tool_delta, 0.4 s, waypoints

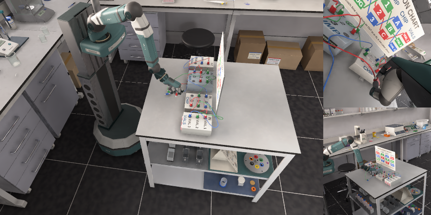R 52 1093 1035, 16 96 -23, 90 -24 -38, 1, tips 18 34 106, 18 57 107, 6 44 64. Base. Camera 1173, -4 76 65, 100 5 0

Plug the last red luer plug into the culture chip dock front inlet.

R521540471491533539499t501507496i501493497m500500500 B500500500
